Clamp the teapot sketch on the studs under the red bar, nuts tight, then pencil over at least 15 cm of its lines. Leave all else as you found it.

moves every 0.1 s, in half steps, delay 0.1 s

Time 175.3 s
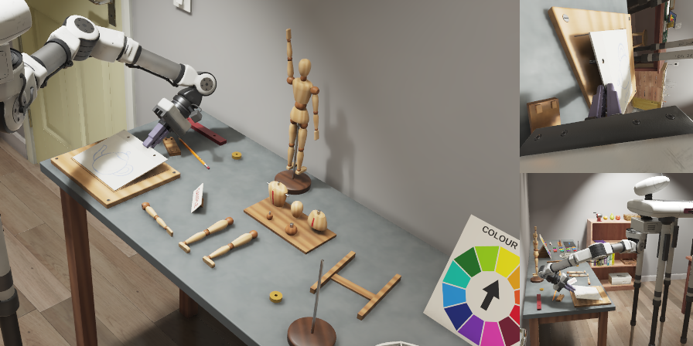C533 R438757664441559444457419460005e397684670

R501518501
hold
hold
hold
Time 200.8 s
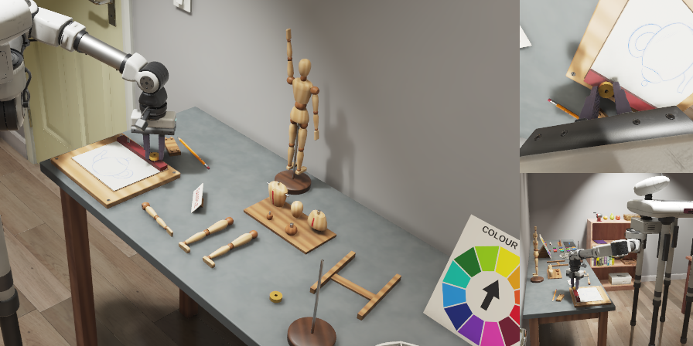C533 R445758654500600499405501530025e361672671

R497500500501608501500
R497500500501608501500
R497500500501608501500
R497500500501608501500
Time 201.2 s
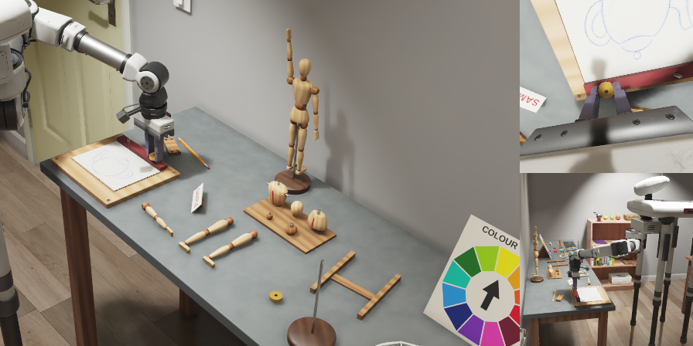C533 R445758654500600499453501588025e361673671

R497500500501602501511
R497500500501570501500
R497500500501534501500e499508501
hold
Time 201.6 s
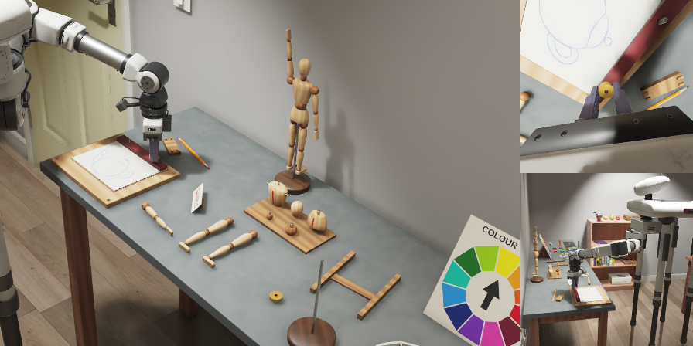C533 R444758654500600499501501600033e361673671

hold
hold
hold
hold
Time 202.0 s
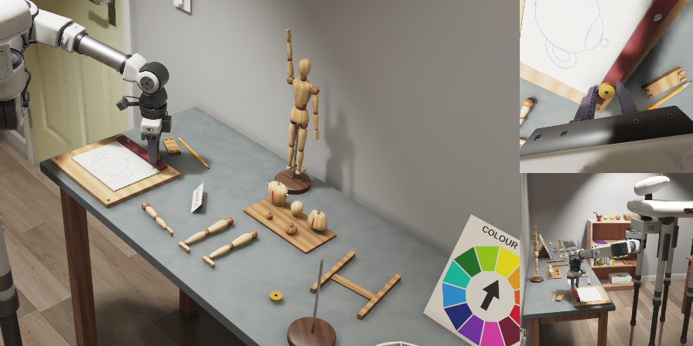C533 R444758654499600499503501600036e361674672

R500500500501458499500
R500500500501414499500
R500500500500392500500
R500500500500390500500
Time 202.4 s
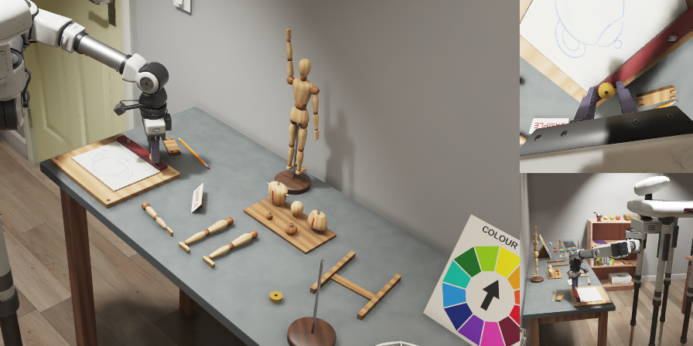C533 R444758654499600500456500590036e361673671

R500500500501390499500
R500500500501390499500
R500500500500390500500
R500500500499392499500
